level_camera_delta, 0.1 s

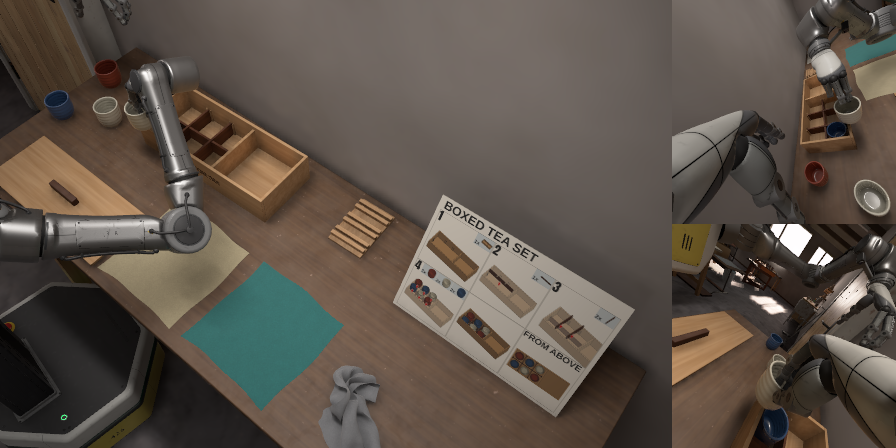R -499 1116 1108, -18 98 11, -82 -21 53, 1, tips 17 41 134, 25 59 135, 7 57 135, -11 46 60. L -619 997 1327, 0 100 0, -99 0 15, 104, tips 9 10 133, 25 -112 135, 6 -113 135, -11 -113 131. Base. Camera 1300, -2 83 56, 100 2 0

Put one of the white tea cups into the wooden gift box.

R526500498500500500499t500519493i498489496m500491495r500500500 B500500500
